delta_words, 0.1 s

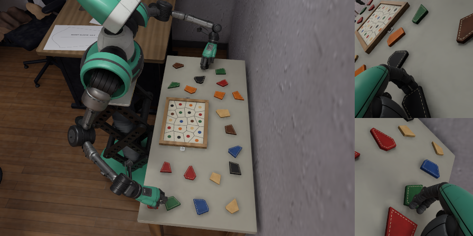R -103 1158 445, 0 100 -1, 100 0 1, 59, tips 15 10 124, 24 84 126, 6 84 125, -10 40 66, -21 39 59. L 177 1181 1330, 1 100 -1, 41 0 91, 66, tips 15 -6 124, 24 -87 126, 7 -87 125, -10 -40 66, -21 -39 59. Base. Camera 1196, 0 79 61, 100 0 0

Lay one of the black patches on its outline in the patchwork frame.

R right 0 open 1t500500500i500500500m500500500r501500500l500500500 L up 1 away 1 tipaway 0 close 17t500492500i500503500m500503500r500500497l500500497 B500500500
